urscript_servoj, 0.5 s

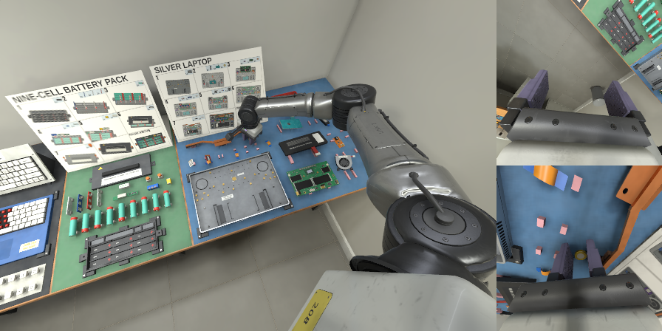R joints 61 56 -84 80 77 -69 -66, 532 -422 12, 0 0 -100, 100 2 0, 25. L joints 125 60 -112 93 107 -98 31, 511 403 417, 0 0 -100, 0 -100 0, 94. Torso joints 384. Base. Head -48 62. Camera 203 -48 695, 31 -35 -88, -74 -67 0
servoj([1.0584, 0.9710, -1.4692, 1.3908, 1.3435, -1.2048, -1.1467]) # right
rq_move(187) # right
servoj([2.1807, 1.0460, -1.9502, 1.6268, 1.8742, -1.7112, 0.5453]) # left
rq_move(0) # left
set_torso([0.384])
set_base([0.000, 0.000, 0.0000])
set_head([-0.8376, 1.0812])

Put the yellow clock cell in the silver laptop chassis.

servoj([1.0815, 0.9912, -1.4588, 1.4292, 1.3485, -1.2395, -1.1338]) # right
rq_move(208) # right
servoj([2.1802, 1.0452, -1.9501, 1.6266, 1.8746, -1.7103, 0.5459]) # left
set_head([-0.8365, 1.0810])
